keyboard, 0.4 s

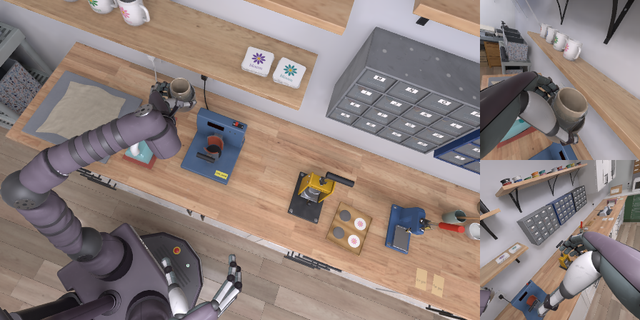R -30 608 -11, 0 57 82, 100 -1 1, 114, tips 15 -24 137, 21 109 141, 4 109 141, -13 110 136, -28 111 118. L -124 792 497, 45 59 67, 83 0 -56, 80, tips 15 8 141, 20 -88 141, 3 -87 140, -13 -86 136, -27 -87 121. Camera 1302, 8 94 33, 100 -9 0

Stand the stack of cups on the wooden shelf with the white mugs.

L> d17 r54 w72 e6 x15
